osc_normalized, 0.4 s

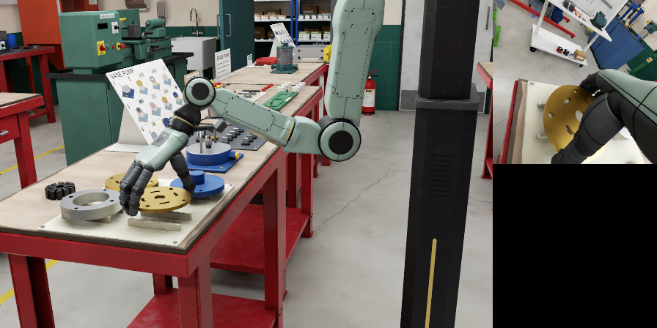R 465 254 48, 1 1 -100, 50 86 1, 115, tips 20 -16 145, 28 136 142, 5 134 145, -17 130 143. Base. Camera -105 1245 490, 33 -89 -30, -94 -34 -2

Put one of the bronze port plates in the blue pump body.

[0.072, -0.403, 0.163, 0.005, 0.004, -0.342, -1.00, 0.000, 0.000, 0.000, -0.008, 0.007, -0.006, 0.000, 0.000, 0.000, 0.001, -0.006, 0.005, 0.000, 0.000, 0.000]
